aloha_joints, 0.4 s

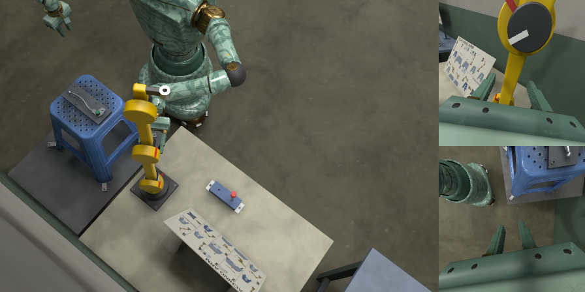R joints 121 64 -92 119 -110 115 -72, 430 -264 254, -1 11 -99, 100 2 0, 30. L joints 128 52 -120 107 48 -90 127, 679 366 339, 87 45 -20, 46 -89 0, 66. Torso joints 241. Base. Camera 1073 799 1877, -33 -14 -93, -55 84 7
[2.232, 0.900, -2.086, 1.871, 0.836, -1.568, 2.213, 0.60, 2.106, 1.113, -1.603, 2.084, -1.914, 2.001, -1.257, 0.27, 0.241, 0.000, 0.000, 0.000]

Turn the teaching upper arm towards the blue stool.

[2.187, 0.856, -2.074, 1.686, 0.775, -1.403, 2.119, 0.60, 2.106, 1.113, -1.603, 2.085, -1.914, 2.001, -1.257, 0.27, 0.241, 0.000, 0.000, 0.000]
